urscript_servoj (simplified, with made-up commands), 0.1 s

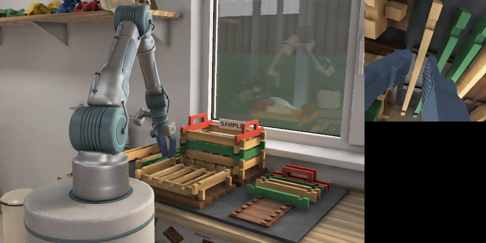R joints -44 38 106 -15 23 39, 476 397 82, 24 9 -97, -32 95 1, 20. Torso joints 200. Base. Camera -356 -987 526, 54 82 -18, 84 -55 1
servoj([-0.7701, 0.6613, 1.8465, -0.2616, 0.4039, 0.6722])
rq_move(198)
set_torso([0.200])
set_base([0.000, 0.000, 0.0000])

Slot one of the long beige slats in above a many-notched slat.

servoj([-0.7698, 0.6684, 1.8447, -0.2628, 0.3982, 0.6689])
set_base([0.000, 0.000, 0.0001])
